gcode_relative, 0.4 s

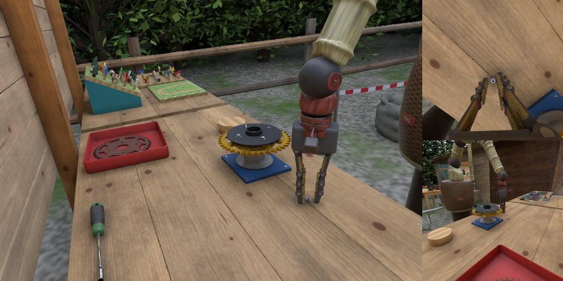R 564 306 23, 1 0 -100, 96 -27 0, 22. Base. Camera 715 882 435, 12 -90 -41, -99 -10 -8

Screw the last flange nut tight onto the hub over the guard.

G91 G1 X-0.2 Y-0.9 Z-3.3 A0.0 B0.0 C0.0 S7.0
